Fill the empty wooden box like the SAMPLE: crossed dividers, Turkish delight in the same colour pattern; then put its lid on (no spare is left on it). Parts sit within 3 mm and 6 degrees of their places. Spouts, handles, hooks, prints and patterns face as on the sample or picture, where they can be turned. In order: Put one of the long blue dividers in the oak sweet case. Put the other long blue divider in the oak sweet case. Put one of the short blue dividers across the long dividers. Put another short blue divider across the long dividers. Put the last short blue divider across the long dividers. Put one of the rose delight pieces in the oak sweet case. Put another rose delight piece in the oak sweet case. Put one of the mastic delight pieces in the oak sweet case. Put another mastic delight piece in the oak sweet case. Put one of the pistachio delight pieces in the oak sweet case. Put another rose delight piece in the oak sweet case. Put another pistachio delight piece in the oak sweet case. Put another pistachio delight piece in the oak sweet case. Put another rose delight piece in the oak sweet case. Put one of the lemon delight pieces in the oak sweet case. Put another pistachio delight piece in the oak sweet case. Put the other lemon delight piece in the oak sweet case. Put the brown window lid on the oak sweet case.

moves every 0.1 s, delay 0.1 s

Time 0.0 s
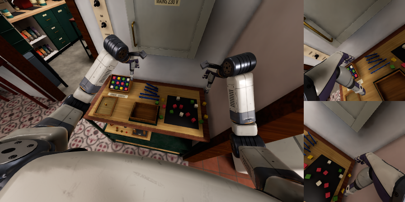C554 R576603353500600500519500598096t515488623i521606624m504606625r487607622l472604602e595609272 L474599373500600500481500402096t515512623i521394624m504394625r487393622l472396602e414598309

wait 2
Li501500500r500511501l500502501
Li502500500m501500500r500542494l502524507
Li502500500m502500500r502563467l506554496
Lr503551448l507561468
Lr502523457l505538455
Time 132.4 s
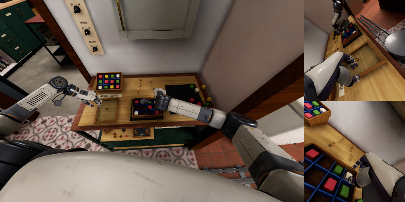C554 R508645357499597522495478597017t515524625i515570626m507543574r490541566l479539559e586599288 L405643341500600500401500487025t514473624i524433625m507433626r490460566l479461560e369581263

hold
R500500500
R500498497
R500496494
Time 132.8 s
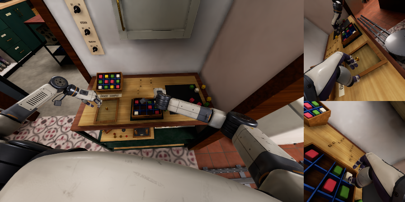C554 R508644357499597522495478597017t515524625i515570626m507543574r490541566l479539559e586598288 L405643341500600500401500487025t514473624i524433625m507433626r490460566l479461560e369581263

R500493494497500500500
R500491494494500500500
hold
R500496499497500500500
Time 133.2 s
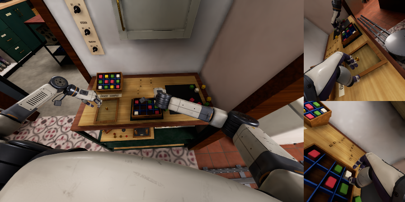C554 R508642355499598518495482598017t515524625i515570626m507543574r490541566l479539559e587598288 L405643341500600500401500487025t514473624i524433625m507433626r490460566l479461560e369581263

R500499500
hold
hold
R503496497
R507491494500499500500
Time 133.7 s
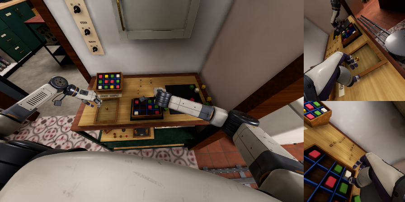C554 R508641355499599516495484599017t515524625i515570626m507543574r490541566l479539559e587597289 L405643341500600500401500487025t514473624i524433625m507433626r490460566l479461560e369581263

R513490490499495499500
R518493487497489499500t500497500i500502500e528487494
R521496485495483498500e534482492
R521499485494478498500e535479490
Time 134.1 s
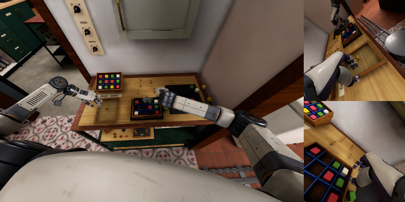C554 R513638351499599514485486598019t515523625i515570626m507543574r490541566l479539559e597592286 L405643341500600500401500487025t514473624i524433625m507433626r490460566l479461560e369581263

R520501485493476498500
R519504485493476498500
R518509486493478498500
R515513489494480499500
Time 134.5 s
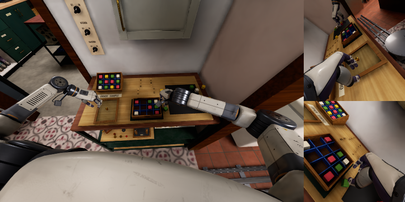C554 R520639345499600506458494591021t515522625i515571626m507543574r490541566l479539559e606587283 L405643341500600500401500487025t514473624i524433625m507433626r490460566l479461560e369581263

R509515494496487499500
R504515498498493499500
R500510499
hold
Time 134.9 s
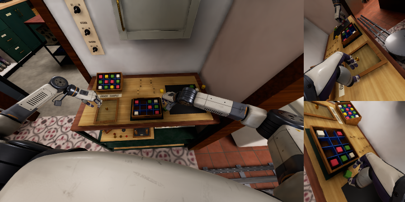C554 R524645342500600500441500581021t515522625i515571626m507543574r490541566l479539559e610584281 L405643341500600500401500487025t514473624i524433625m507433626r490460566l479461560e369581263

hold
R500500500
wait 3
R500504500
R501509500
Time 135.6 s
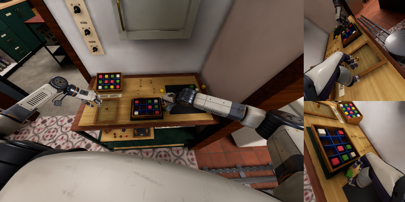C554 R524645342500600500441500581021t515522625i515571626m507543574r490541566l479539559e610584281 L405643341500600500401500487025t514473624i524433625m507433626r490460566l479461560e369581263

R501512500
R500511500
R500507500
hold
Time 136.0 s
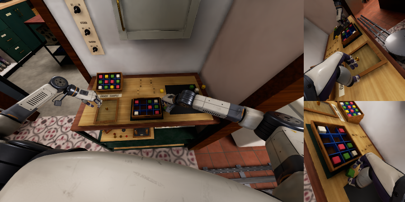C554 R524650342500600500441500581021t515522625i515571626m507543574r490541566l479539559e609586281 L405643341500600500401500487025t514473624i524433625m507433626r490460566l479461560e369581263

hold
Rt500506500i500494500
hold
Rt500506500i500494500
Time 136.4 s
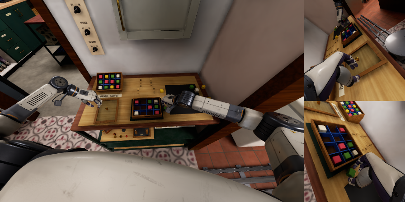C554 R524650342500600500441500581017t515524625i515569626m507543574r490541566l479539559e609586281 L405643341500600500401500487025t514473624i524433625m507433626r490460566l479461560e369581263

Rt500505500i500494500
Rt500501499i500498499
Rt500505498i501494498m500500499r500500498l500500499
R500499500m500500497r500500497l500500498
R500495500t501506499l500500497
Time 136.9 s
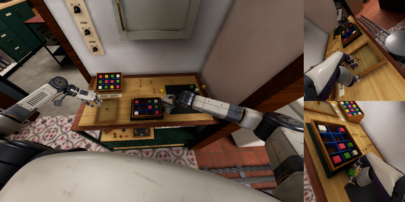C554 R524650342500600500441500581012t515527624i515565625m507543574r490541565l479539559e609586281 L405643341500600500401500487025t514473624i524433625m507433626r490460566l479461560e369581263

R500490500m500500497r500500497
R500480500500503501500m500500497r499500497l500501498e504490503
R497472500500505500500t500505499m500500497l500501498
R483469500500510500500
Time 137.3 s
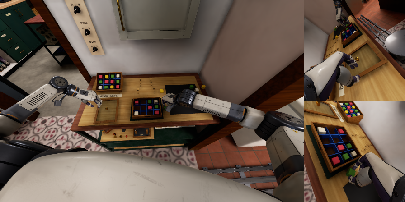C554 R524644342500600500443500582012t515527624i515565625m507544570r490541561l478540556e610583282 L405643341500600500401500487025t514473624i524433625m507433626r490460566l479461560e369581263

R466472501500513500500m500500498r500501499
R451480501500515500500
R444488502500516500500e449510529
R442495502500516500500e443510527
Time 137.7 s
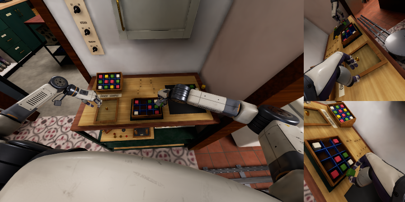C554 R510635342500600500458500591012t515527624i515565625m507544567r490541560l478540554e596585291 L405643341500600500401500487025t514473624i524433625m507433626r490460566l479461560e368581263

R442498501500516500500e438510524
R442500500500515499500e435510519
R443503501500515499500e434509513
R448510501500515500500e438509507
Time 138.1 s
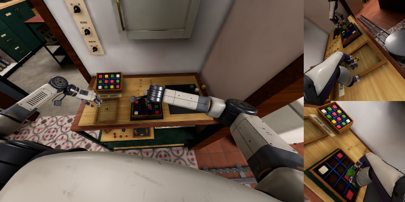C554 R488634342500600499478500598012t515527624i515565625m507544567r490541560l478540554e571589298 L405643341500600500401500487025t514473624i524433625m507433626r490460566l479461560e368581263

R458517501500513500500
R475524500500509500500
R491527500501505500500
R500523500
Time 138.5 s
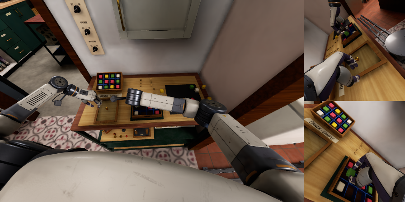C554 R474641343500600499494501600012t515527624i515565625m507544567r490541560l478540554e557594297 L405643341500600500401500487025t514473624i524433625m507433626r490460566l479461560e369581263

R501516500t500504499i500496499
Rt500501500i500499500
Rt500499500i500501500
R500500500t500497500i500503500
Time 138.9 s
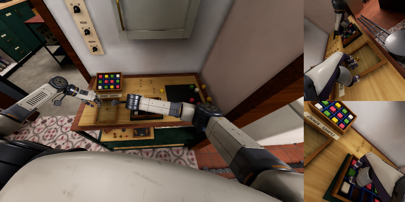C554 R473647343500600500495500600013t515527624i515565625m507544567r490541560l478540554e556595296 L405643341500600500401500487025t514473624i524433625m507433626r490460566l479461560e369581263

hold
Ri500502500
Rm500500501r500500501l500500501
Ri500501500
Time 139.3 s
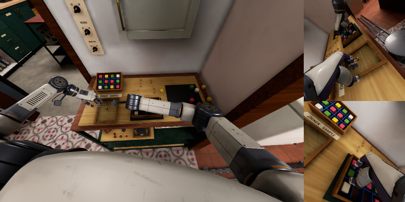C554 R473647343500600500495500600016t515524624i515568625m507544567r490541560l478540554e556595296 L405643341500600500401500487025t514473624i524433625m507433626r490460566l479461560e368581263

hold
hold
R500492500
R503485501500501500500
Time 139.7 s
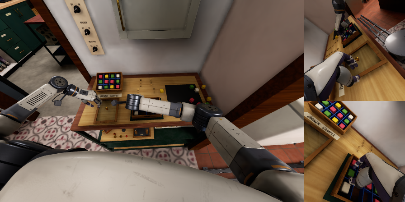C554 R473646343500600500495500600017t515524624i515569625m507544568r490541561l478540555e556595296 L405643341500600500401500487025t514473624i524433625m507433626r490460566l479461560e369581263

R520482504500505500500m500500503r500500502l500500501e516492504
R540486506499509500500t500498500i500503500m499500504r500499503l500500502e530494502
R557490509500514500500m499500502r500499503e540497498
R564494511500517500500t500498500m500500502r500500502e543499494
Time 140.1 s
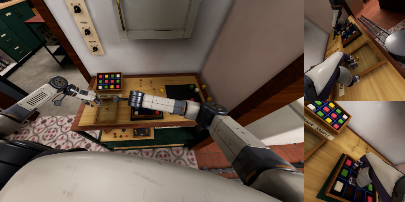C554 R483640344500600500503500600018t515523624i515570625m506543571r490541563l478540557e566593297 L405643341500600500401500487025t514473624i524433625m507433626r490460566l479461560e369581263

R567497511500519500500m500500502r500500502l501500501e542500491
R566498511500519500500e541499489
R567499511499519499500m500500502e540498488
R568500512499519499500l500499501e538497487
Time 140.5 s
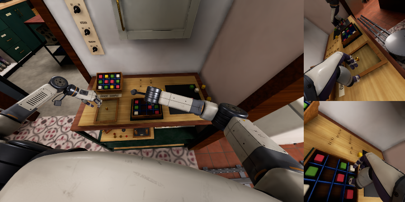C554 R509639349499600500528500596020t515522624i515572625m506543573r490540566l478540558e583593293 L405643341500600500401500487025t514473624i524433625m507433626r490460566l479461560e369581263

R568501512500519500500e535498485
R567502511500519500500e533497484
R567502511500519500500l501500501e531496484
R567503511500518499500l501500501e528496485
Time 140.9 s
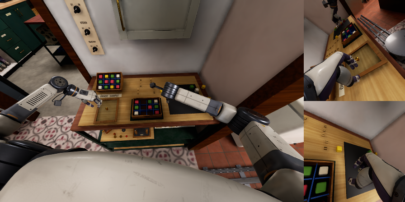C554 R536639353499600500552501586020t515522624i515572625m506543574r490540566l478539559e596592287 L405643341500600500401500487025t514473624i524433625m507433626r490460566l479461560e369581263

R566504511500518499500e525496485
R565506511500518499500e522496486
R558507510500518500500e516497489
R549509508500516500500e511499492
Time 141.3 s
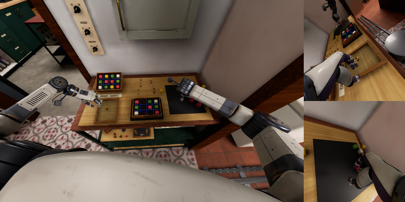C554 R562641358500600500571500571020t515522624i515572625m506543574r490540566l479539560e605590282 L405643341500600500401500487025t514473624i524433625m507433626r490460566l479461560e369581263

R533509505500511500500
R519509503
R508505502
R503502501
